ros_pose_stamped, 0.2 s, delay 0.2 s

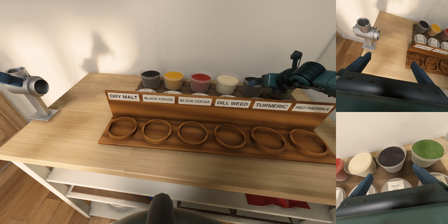R 648 -442 926, 79 -11 -61, -14 -99 0, 110. L 419 381 1090, 70 -10 -71, -14 -99 0, 110. Base. Head -2 41. Camera 113 -3 1251, 75 -3 -66, -4 -100 0
right_pose: {position: {x: 0.6485, y: -0.4417, z: 0.9263}, orientation: {x: 0.894, y: -0.061, z: 0.443, w: 0.033}}
right_gripper: {position: 0.1100}
left_pose: {position: {x: 0.4189, y: 0.3814, z: 1.0902}, orientation: {x: 0.922, y: -0.065, z: 0.380, w: 0.028}}
left_gripper: {position: 0.1100}
base: {forward: 0.0000, left: 0.0000, turn_left: 0.000}
head: {pan: -0.036, tilt: 0.719}

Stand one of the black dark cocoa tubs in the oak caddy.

right_pose: {position: {x: 0.6776, y: -0.4471, z: 0.9047}, orientation: {x: 0.894, y: -0.061, z: 0.443, w: 0.033}}
left_pose: {position: {x: 0.4185, y: 0.3815, z: 1.0905}, orientation: {x: 0.922, y: -0.065, z: 0.380, w: 0.028}}
base: {forward: -0.0001, left: -0.0001, turn_left: 0.000}
